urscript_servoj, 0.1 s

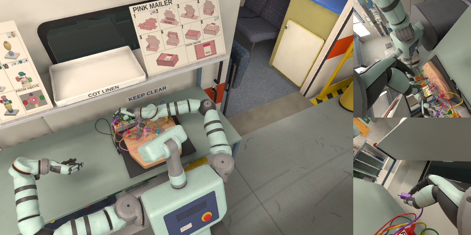R joints 124 48 -85 95 18 -12 114, 633 135 153, 17 75 -63, 57 45 69, 0, tips 14 31 104, 13 50 105, 6 38 53. L joints 120 121 -80 97 -48 121 -8, 432 359 198, 50 -70 -51, 82 58 0, 16, tips 13 -19 104, 13 -60 106, 5 -36 62. Torso joints 58. Base. Camera -221 177 1096, 58 -27 -76, -44 -90 -2
servoj([2.1640, 0.8455, -1.4805, 1.6552, 0.3199, -0.2167, 1.9961]) # right
rq_move(254) # right
set_thumb([0.014, 0.031, 0.104]) # right
set_index([0.013, 0.050, 0.105]) # right
set_middle([0.006, 0.038, 0.053]) # right
servoj([2.0951, 2.1145, -1.4028, 1.6859, -0.8381, 2.1186, -0.1452]) # left
rq_move(204) # left
set_thumb([0.013, -0.019, 0.104]) # left
set_index([0.013, -0.060, 0.106]) # left
set_middle([0.005, -0.036, 0.062]) # left
set_torso([0.058])
set_base([0.000, 0.000, 0.0000])

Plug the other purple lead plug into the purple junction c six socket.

servoj([2.1175, 0.9544, -1.4577, 1.6459, 0.1451, -0.0002, 1.8189]) # right
rq_move(255) # right
set_thumb([0.017, 0.057, 0.091]) # right
set_index([0.018, 0.024, 0.092]) # right
set_middle([0.005, 0.038, 0.053]) # right
servoj([2.0948, 2.1145, -1.4032, 1.6855, -0.8389, 2.1193, -0.1464]) # left
